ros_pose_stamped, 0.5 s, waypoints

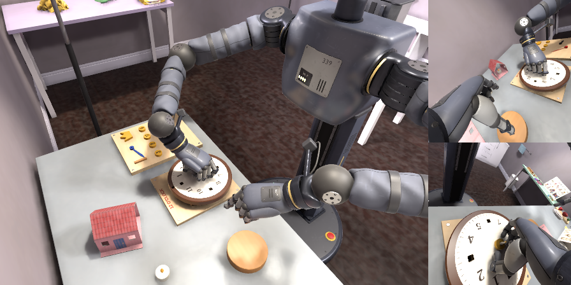R 475 -80 34, 0 0 -100, -62 79 0, 21, tips 17 22 106, 17 72 108, 7 43 74, -10 40 66, -21 39 59. L 487 161 155, -1 -27 -96, -79 59 -16, 64, tips 15 7 124, 15 -99 126, 6 -44 74, -10 -40 66, -22 -39 59. Base. Camera 787 428 726, -43 -60 -68, -82 57 1
right_pose: {position: {x: 0.4746, y: -0.0796, z: 0.0340}, orientation: {x: -0.326, y: 0.945, z: -0.002, w: 0.001}}
right_gripper: {position: 0.0206}
right_thumb: {thumb_x: 0.0168, thumb_y: 0.0219, thumb_z: 0.1062}
right_index: {index_x: 0.0166, index_y: 0.0719, index_z: 0.1081}
right_middle: {middle_x: 0.0065, middle_y: 0.0432, middle_z: 0.0744}
right_ring: {ring_x: -0.0096, ring_y: 0.0405, ring_z: 0.0662}
right_little: {little_x: -0.0212, little_y: 0.0387, little_z: 0.0595}
left_pose: {position: {x: 0.4870, y: 0.1611, z: 0.1551}, orientation: {x: 0.434, y: -0.890, z: 0.120, w: 0.067}}
left_gripper: {position: 0.0638}
left_thumb: {thumb_x: 0.0150, thumb_y: 0.0074, thumb_z: 0.1244}
left_index: {index_x: 0.0148, index_y: -0.0990, index_z: 0.1258}
left_middle: {middle_x: 0.0061, middle_y: -0.0438, middle_z: 0.0743}
left_ring: {ring_x: -0.0102, ring_y: -0.0400, ring_z: 0.0659}
left_little: {little_x: -0.0217, little_y: -0.0394, little_z: 0.0594}
base: {forward: 0.0000, left: 0.0000, turn_left: 0.000}

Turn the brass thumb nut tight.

right_pose: {position: {x: 0.4725, y: -0.0789, z: 0.0302}, orientation: {x: -0.733, y: 0.680, z: -0.002, w: 0.000}}
right_gripper: {position: 0.0133}
right_thumb: {thumb_x: 0.0178, thumb_y: 0.0269, thumb_z: 0.1062}
right_index: {index_x: 0.0168, index_y: 0.0658, index_z: 0.1081}
right_middle: {middle_x: 0.0066, middle_y: 0.0433, middle_z: 0.0738}
right_little: {little_x: -0.0212, little_y: 0.0388, little_z: 0.0591}
left_pose: {position: {x: 0.4869, y: 0.1615, z: 0.1550}, orientation: {x: 0.434, y: -0.890, z: 0.120, w: 0.067}}
left_gripper: {position: 0.0643}
left_thumb: {thumb_x: 0.0149, thumb_y: 0.0076, thumb_z: 0.1248}
left_index: {index_x: 0.0147, index_y: -0.1012, index_z: 0.1250}
left_middle: {middle_x: 0.0061, middle_y: -0.0438, middle_z: 0.0742}
left_ring: {ring_x: -0.0102, ring_y: -0.0400, ring_z: 0.0658}
left_little: {little_x: -0.0214, little_y: -0.0395, little_z: 0.0594}
